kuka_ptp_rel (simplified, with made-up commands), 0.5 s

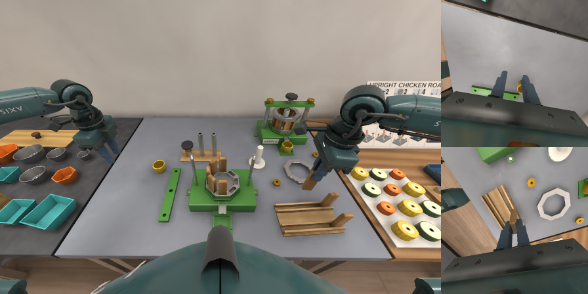R joints 107 65 -107 121 -85 85 -25, 381 -266 172, -1 0 -100, 99 -16 -1, 11. L joints 105 61 -112 95 -83 81 -59, 476 355 151, 0 0 -100, 100 -1 0, 31. Torso joints 442. Base. Head 0 43. Camera 113 0 525, 73 0 -68, 0 -100 0

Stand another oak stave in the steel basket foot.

R: PTP_REL {A1 1.05, A2 -24.19, A3 5.02, A4 -19.05, A5 7.82, A6 2.50, A7 24.20}
R: GRIP(0.0)
L: PTP_REL {A1 -0.09, A2 -0.08, A3 -0.02, A4 -0.18, A5 0.03, A6 -0.07, A7 -0.11}
